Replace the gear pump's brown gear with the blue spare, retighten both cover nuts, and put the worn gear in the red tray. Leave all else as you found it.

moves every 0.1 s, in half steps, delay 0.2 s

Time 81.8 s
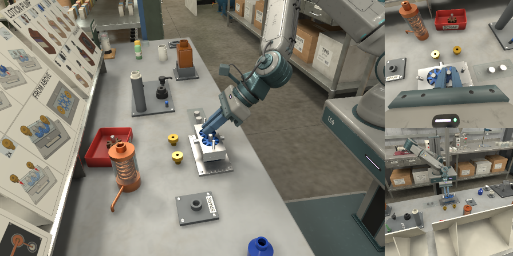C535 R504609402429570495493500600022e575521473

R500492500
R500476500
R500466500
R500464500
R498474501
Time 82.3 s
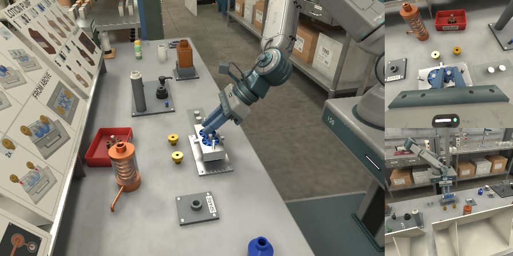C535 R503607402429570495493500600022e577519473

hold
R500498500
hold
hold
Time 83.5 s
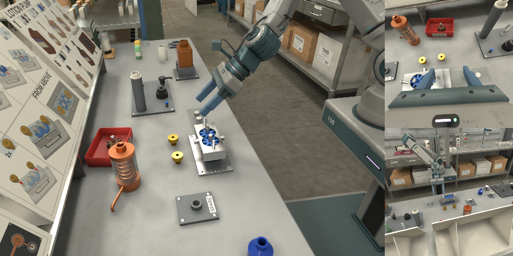C535 R500600421431571491488500599070e592513480

R488540568e512530535
R492562545500496500500e490556544
R497564521e483562541
R498548508e483552529
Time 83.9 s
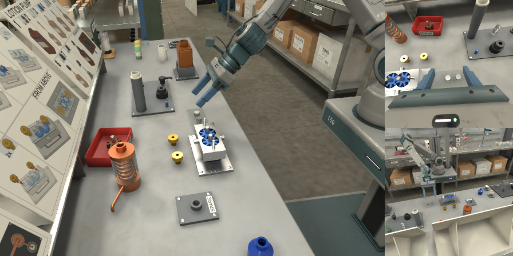C535 R497606437431572488483501599070e599515486

R500526500e491528515
Re496510505
hold
R502500499
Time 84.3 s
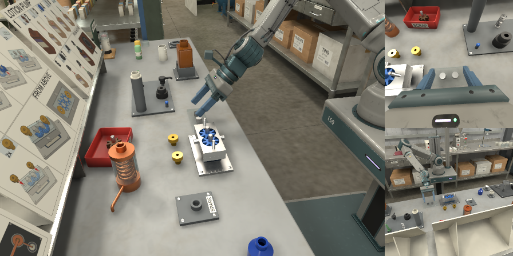C535 R497614439431572487482500598070e596525493

R500502500500500500497
R500514500500500500497
R500526500
R501532497
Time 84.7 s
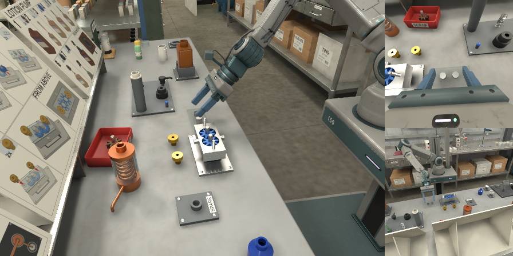C535 R497615439431572488482500598067e596525493

R501528497
R501516497
R500506500
hold
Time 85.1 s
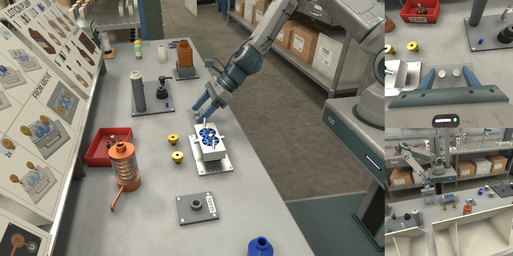C535 R497621439431572487482500598067e594531495

hold
R500500500500500500460
R500500500500500500460
R500500500500500500460
R500500500500500500490
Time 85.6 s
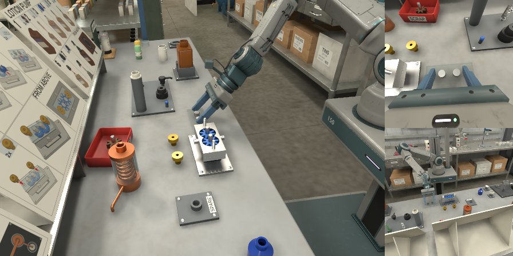C535 R497621439431572488482500598055e593532496

R500486500500500500490
R500464500500500500490e511462484
R498436501e523432469
R499412503e532406449
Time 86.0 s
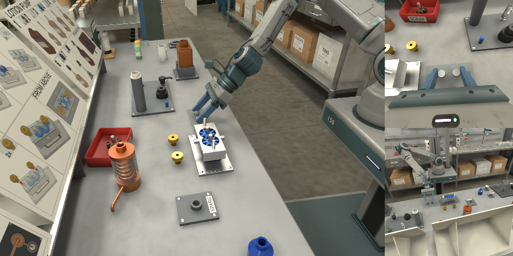C535 R497620439431572488482500598055e594531495

R501404490e534398434
R507410465e527410429
R510438437e509442443
R516470415502500499500e485476465
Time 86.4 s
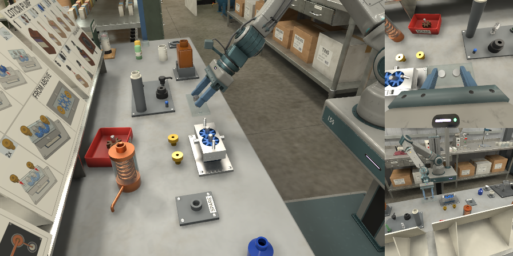C535 R497604439431572487482500598055e599514486

R518492400
R517500395
R518500397
R519500399e452504464
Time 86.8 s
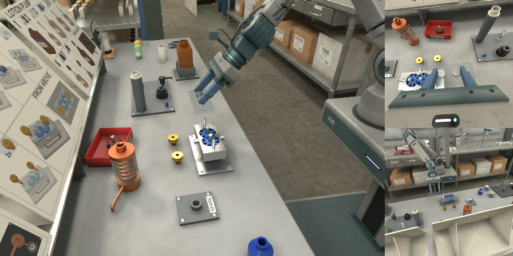C535 R500596422432572488482500598055e597506477

R517504414e453510470
R511516442500498500500e458516481
R505518471
R503510489
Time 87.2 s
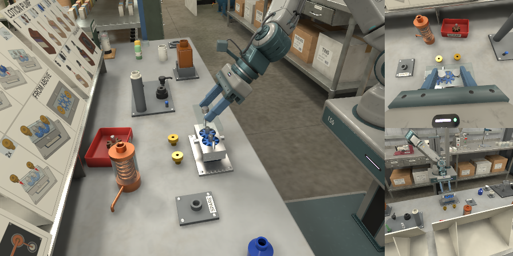C535 R504596401432572488482500598055e587507469

hold
R500500500
hold
hold
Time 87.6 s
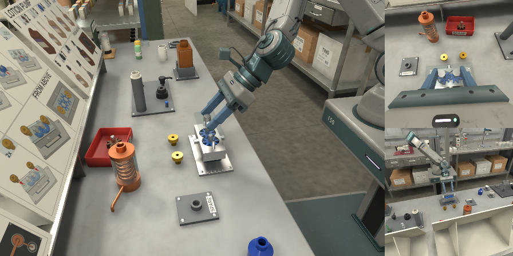C535 R505599397432572487482500598055e584509468

R500502500
R502502499500502500500
R502504499
R500504500
R501504502
R501504502
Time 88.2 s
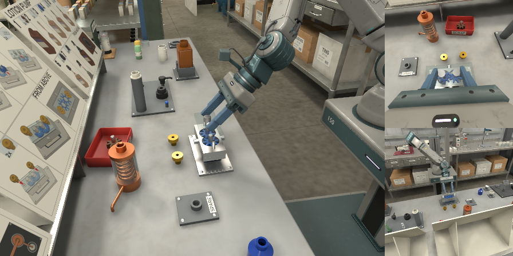C535 R505599397432572488482500598055e583510468

R500508500
R500510500
R500510500
R502508499
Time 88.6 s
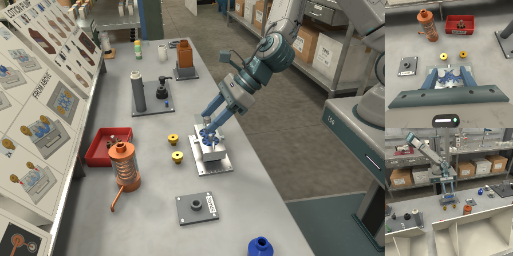C535 R505601397432572488482500598055e582511468

R500510500
R500512500
R500512500
R502510499
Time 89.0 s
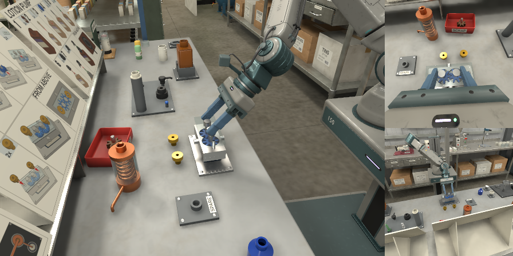C535 R505603397432572488482500598055e580512469

R502508499
R500508500
R500506500
R500504500
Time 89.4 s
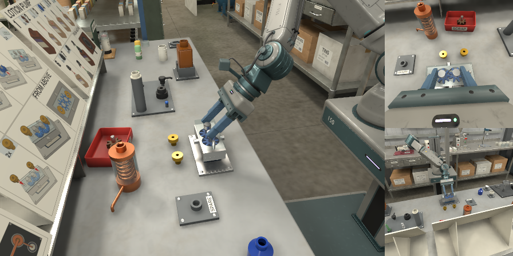C535 R505605397432572488483500598055e578514469

R501504502
R501504502
R501504502
R500504500
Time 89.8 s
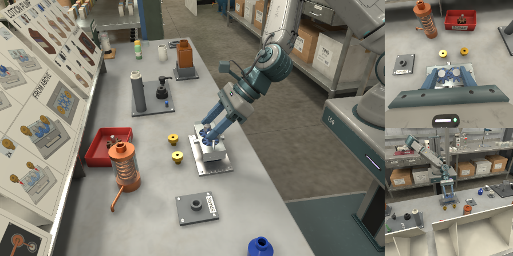C535 R505606397432572488482500598055e578515470

hold
hold
R500500500500500500500
hold
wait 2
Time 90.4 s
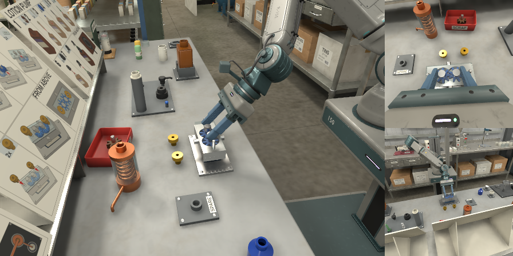C535 R505607397431572488483500598055e578516470

R500500500500500500511
hold
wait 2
R500490500
R500468500
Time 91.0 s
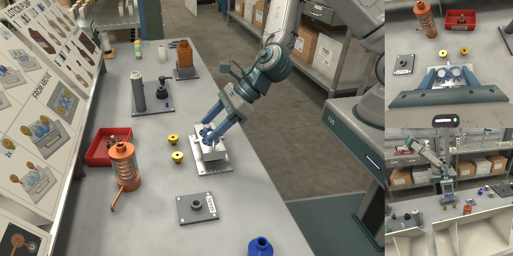C535 R505607397431572488483500598066e578516470

R495452503502504496500
R481456512503516489500e521454461
R472470515502528485500e502470458
R468488517502534480500e484490463
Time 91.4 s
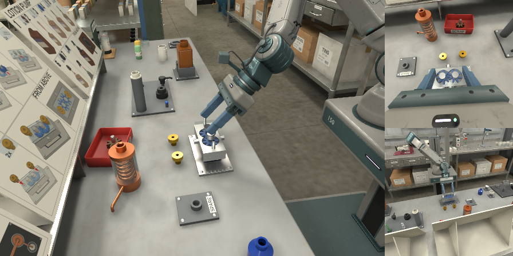C535 R504600398432573490485500599066e582510468

R468498517501534478500
R468502517499534479500
R467504518498534478500
R464504518497530476500
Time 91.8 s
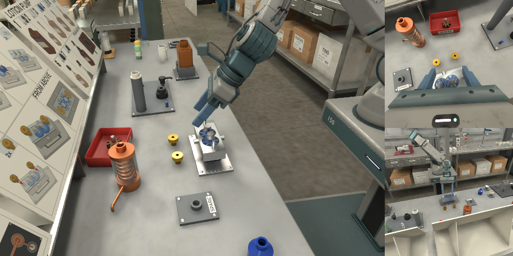C535 R497597401443582505508500600066e580507460

R461504517495526473500e455542500
R461504517493520469500
R460506515490512464500
R460514515488508462500
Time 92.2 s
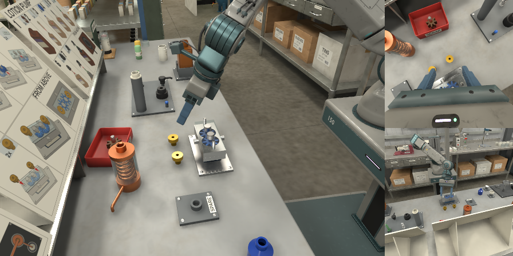C535 R490598405461591512529500596066e571513458

R465528512488506465500
R475554509489504467500
R484570505489502471500
R494570501493500481500e465566496
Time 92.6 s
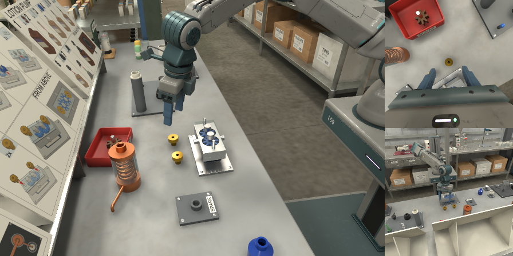C535 R482602408487599505534500594066e561526457

R500552500496500490500
R503526501
hold
R500500500500500500500
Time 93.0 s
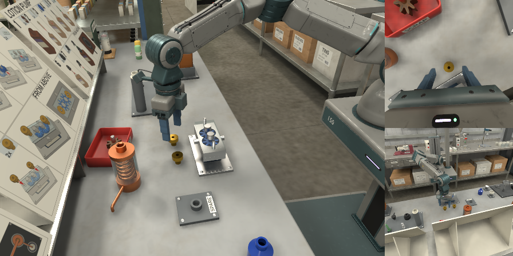C535 R481615408500600500535500594066e553539456

hold
R500500500
R500504500500500500480
R500514500
